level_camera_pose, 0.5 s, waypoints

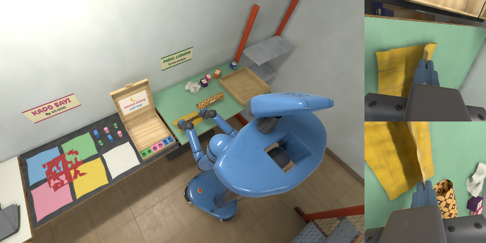R 240 1391 994, -35 77 54, -42 -64 64, 2. L 40 1391 865, -35 77 54, -42 -64 64, 2. Base. Camera 2323, 4 84 54, 100 -5 0
R560848498465577554458436564002 L510848466465577554458436564002 B500500500

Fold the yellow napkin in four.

R560848498465577554458436564000 L510848466465577554458436564000 B499500500
